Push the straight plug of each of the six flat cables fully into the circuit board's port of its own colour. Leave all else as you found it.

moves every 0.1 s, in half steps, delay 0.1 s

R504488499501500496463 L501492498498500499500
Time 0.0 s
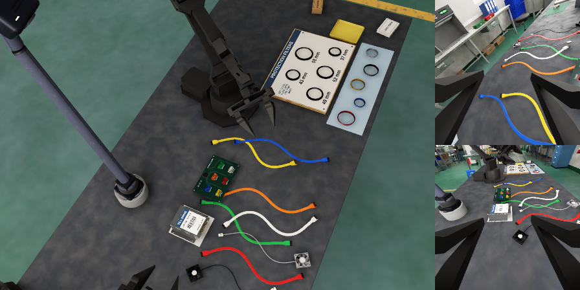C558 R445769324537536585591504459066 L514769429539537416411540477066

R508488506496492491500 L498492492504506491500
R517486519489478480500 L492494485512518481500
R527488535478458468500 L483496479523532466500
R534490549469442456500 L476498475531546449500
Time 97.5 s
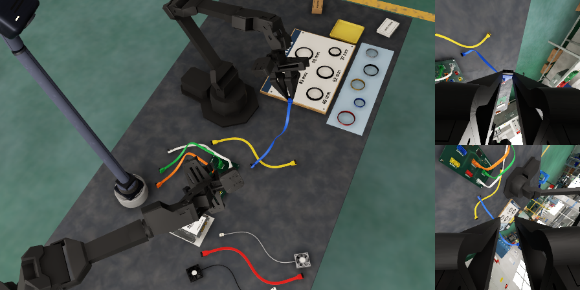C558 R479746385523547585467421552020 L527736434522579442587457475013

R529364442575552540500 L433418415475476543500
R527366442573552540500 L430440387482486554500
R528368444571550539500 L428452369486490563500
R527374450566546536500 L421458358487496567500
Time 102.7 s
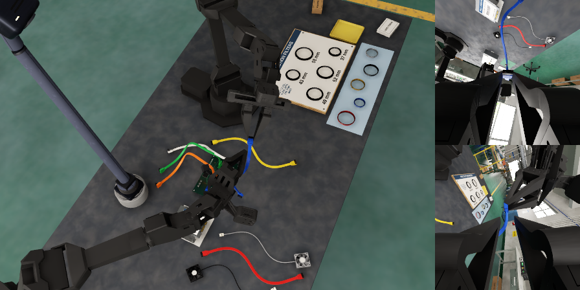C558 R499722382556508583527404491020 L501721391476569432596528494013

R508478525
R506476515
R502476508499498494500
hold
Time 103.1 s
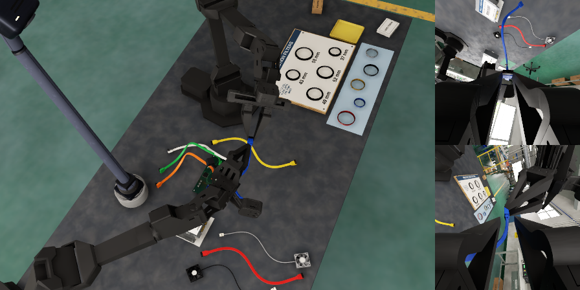C558 R501723386554511583529404495020 L501721391476569432596528494013

hold
hold
hold
hold
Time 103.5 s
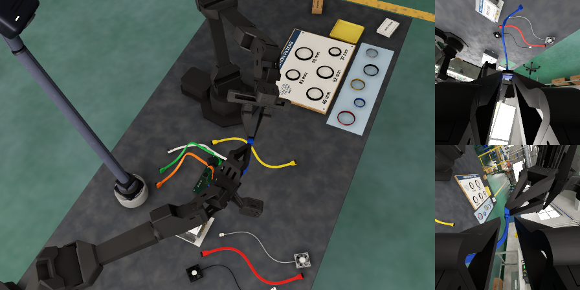C558 R501723386554512584529404495020 L501721391476569432596528494013

hold
hold
hold
hold
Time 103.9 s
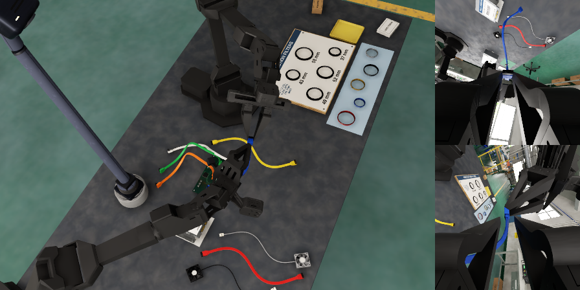C558 R501723386554512584529404495020 L501721391476569432596528494013

hold
hold
hold
hold
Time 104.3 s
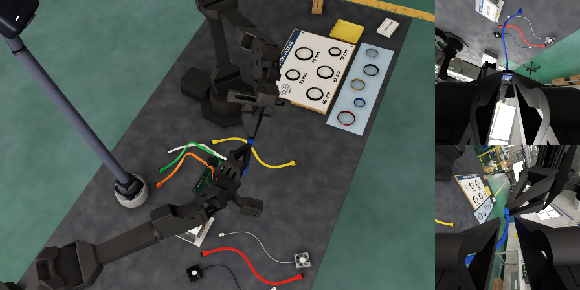C558 R501723386554512584529404495020 L501721391476569432596528494013

hold
hold
hold
hold
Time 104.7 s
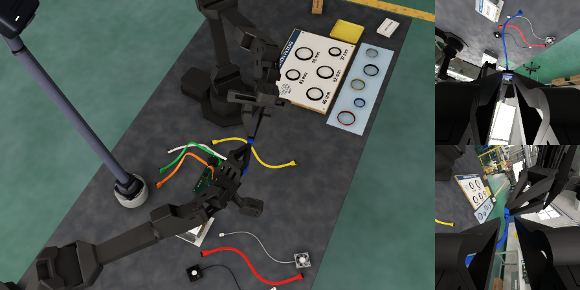C558 R501723386554512584529404495020 L501721391476569432596528494013

hold
hold
hold
hold
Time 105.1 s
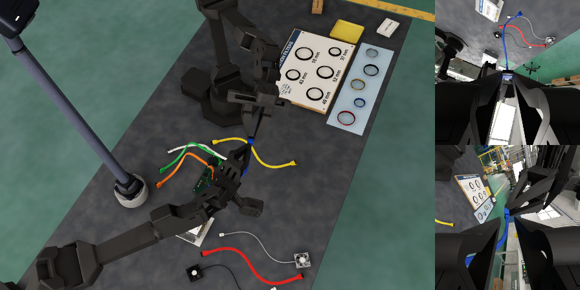C558 R501723386554512584529404495020 L501721391476569432596528494013

hold
hold
hold
hold
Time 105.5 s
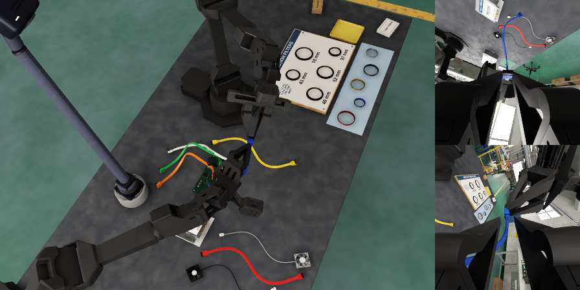C558 R501723386554512584529404495020 L501721391476569432596528494013

hold
hold
hold
R495472503501498498500
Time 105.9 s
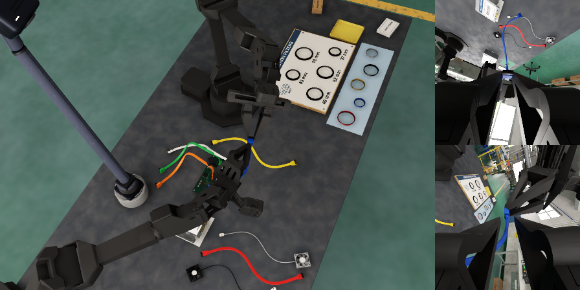C558 R501723386554512584529404495020 L501721391476569432596528494013

R494472508500496500500
R494474510
R494474510499496496497
R496476507499498496500
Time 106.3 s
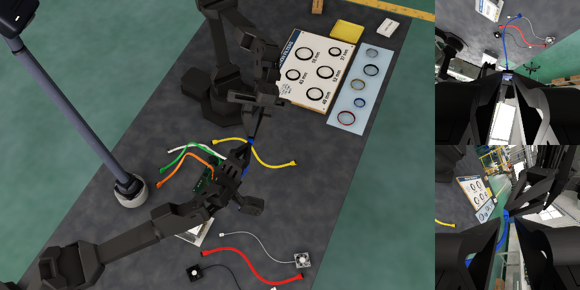C558 R501723387552514584531405496017 L501721391476569432596528494013

R495474505501498496484
R495474503
hold
hold
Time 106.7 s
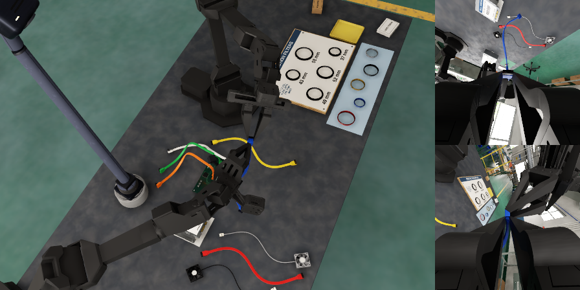C558 R501723387552515584531405497006 L501721391476569432596528495013

hold
hold
L498486499496502499516
hold
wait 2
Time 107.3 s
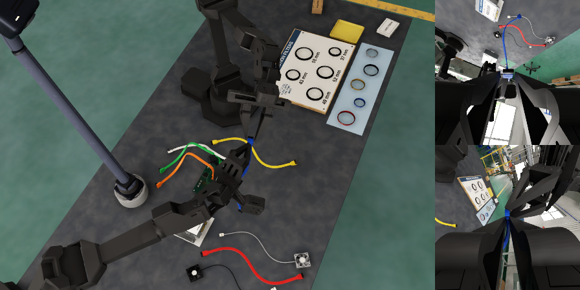C558 R501723387552515584531405497004 L501721391475569432596528494029

L499478504496500499500
L500462516493500497500
R490476500495494489500 L505452532491500496500
R483486496485486481500 L509450547491502496500
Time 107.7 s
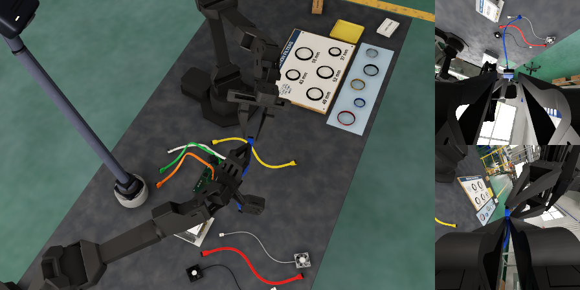C558 R501723387552515584531405497004 L501720392475569432596528494029

R473502490472472468500 L513468556488506493500
R463520482459458456500 L518502557483510490500
R457532475449448450500 L519544555480514486500
R451540475444444447500 L523578552476514485500
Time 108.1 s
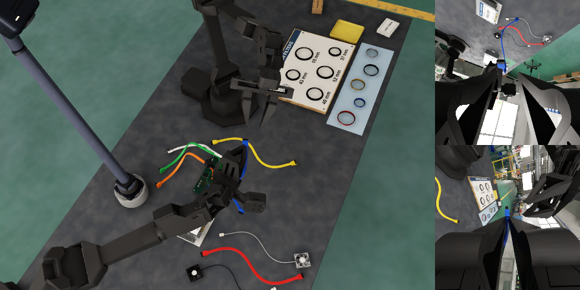C558 R498726387543520588518403514004 L504718398475567430596525490029

R447542478442442446500 L522600548474516484500
R444542480441440444500 L521612546474516484500
R444542482441440444500 L518608543475514483500
R445544484441440444500 L515592536478510487500
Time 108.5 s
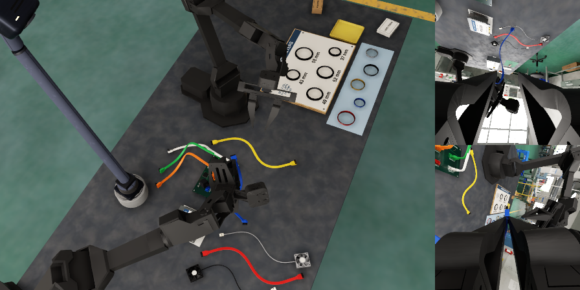C558 R489738383520544588475416548003 L508737407473561425596511475029

R445538486441442444500 L511568528482506492500
R442528489441442444500 L507544521486502495500
R444522489444444445500 L503522514489500496500
R448518490446446445500
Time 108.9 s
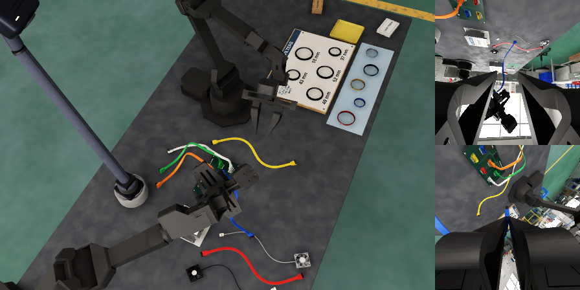C558 R482747380510564576441442556003 L510749412473556422595504469029

R452518497453454449500
R454524515461464456500
R459534536473476463500
R462542558482486469500
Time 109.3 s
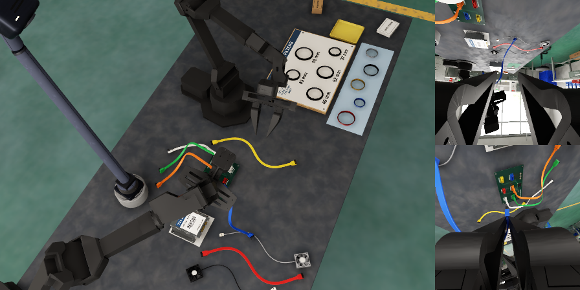C558 R474760380509583555414479547003 L510751413473555421595503469029

R466558572488494476500
R469576577491500481500
R474584574494502485500
R480584564495502487500
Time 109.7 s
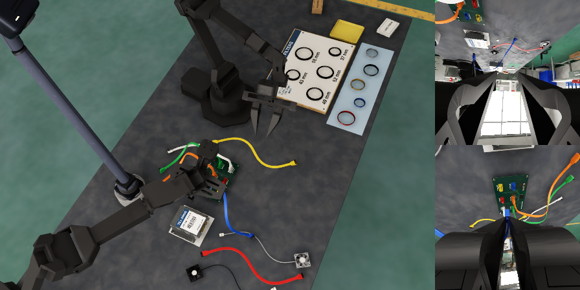C558 R469774391516586548411492545003 L510751413473555421595503469029

R489586548496500491500
R495574532498500492500
R503560520
R505546511
